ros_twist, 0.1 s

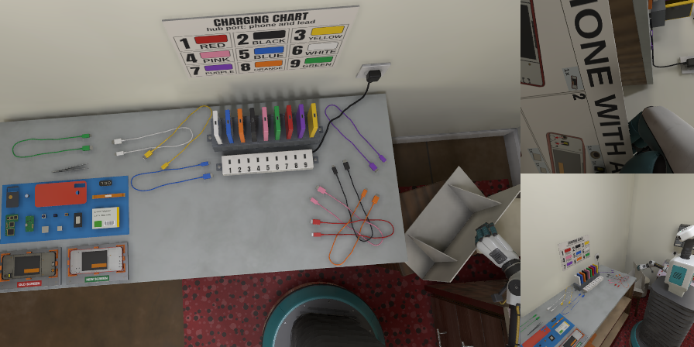R 545 -407 768, 63 -23 -74, 44 89 10, 0, tips 15 39 124, 21 52 125, 4 52 126, -13 55 121, -28 57 108. Base. Camera 456 310 2091, 17 2 -99, 9 -100 -1

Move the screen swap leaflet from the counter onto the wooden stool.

twist: {linear: {x: 0.002, y: 0.001, z: -0.022}, angular: {x: 0.00, y: 0.00, z: 0.00}}
gripper: {position: 0.000}
thumb: {thumb_x: 0.000, thumb_y: 0.000, thumb_z: 0.000}
index: {index_x: 0.000, index_y: 0.000, index_z: 0.000}
middle: {middle_x: 0.000, middle_y: 0.000, middle_z: 0.000}
ring: {ring_x: 0.000, ring_y: 0.000, ring_z: 0.000}
little: {little_x: 0.000, little_y: 0.000, little_z: 0.000}
cmd_vel: {linear: {x: 0.000, y: 0.000}, angular: {z: 0.00}}
